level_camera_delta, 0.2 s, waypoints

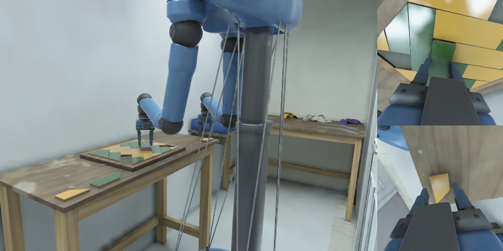R 113 356 1649, 0 100 0, -86 0 50, 62. L -219 351 1376, 0 100 -1, -97 0 -23, 49. Base. Camera 388, 0 18 98, 100 -2 0

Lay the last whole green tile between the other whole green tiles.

R500501500 L500500500500499500490 B500500500
